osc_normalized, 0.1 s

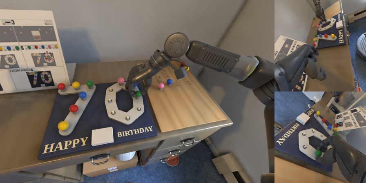R 508 -127 60, 0 0 -100, 10 100 0, 20, tips 14 28 124, 24 63 125, 5 63 125, -11 43 56, -22 42 51. L 441 343 152, 0 0 -100, -47 88 0, 32, tips 16 -15 108, 16 -79 109, 6 -44 74, -10 -40 66, -21 -39 59. Base. Head -15 33. Camera 224 -23 410, 62 -22 -75, -25 -97 8

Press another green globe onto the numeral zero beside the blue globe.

[0.000, 0.000, 0.000, 0.000, 0.000, 0.000, 0.89, -0.005, -0.056, 0.015, 0.004, 0.020, 0.007, 0.000, 0.023, 0.011, 0.000, 0.000, 0.000, 0.000, 0.000, 0.000, 0.000, 0.000, 0.000, 0.000, 0.000, 0.000, 0.34, 0.000, 0.000, 0.000, 0.000, 0.000, 0.000, 0.000, 0.000, 0.000, 0.000, 0.000, 0.000, 0.000, 0.000, 0.000, 0.000, 0.000, 0.000, 0.000, 0.000]
